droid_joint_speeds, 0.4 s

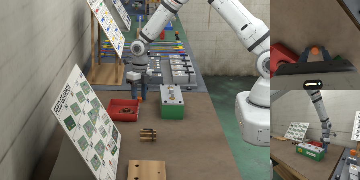R joints 15 39 106 0 35 25, 567 -131 17, 0 0 -100, -64 -77 0, 44. Torso joints 525. Base. Camera 408 1660 672, 9 -94 -33, -99 -10 1

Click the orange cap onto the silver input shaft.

[0.00, 0.02, -0.01, 0.00, -0.01, 0.00, 0.60, 0.000, 0.000, 0.000, 0.000]
